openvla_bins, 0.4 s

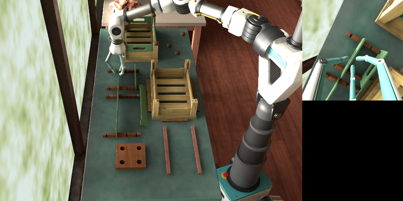R -182 -163 1942, -3 70 71, 100 -1 5, 26, tips 0 -20 200, 17 10 200, -16 10 199. Base. Camera 1328, 2 -71 -71

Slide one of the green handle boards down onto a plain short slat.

128 133 133 128 128 128 38 128 128 128 128 128 128 128 128 128 128 128 128
